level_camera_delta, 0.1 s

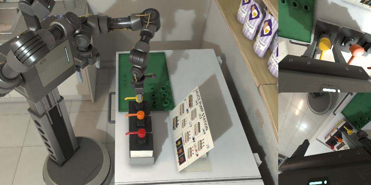R -236 892 944, 0 100 0, 58 0 82, 110. L 2 1164 1038, 1 100 0, 6 0 -100, 55. Base. Camera 1434, 0 74 67, 100 0 0

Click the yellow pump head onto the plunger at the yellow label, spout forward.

R500500500 L500457500500500500500 B500500500
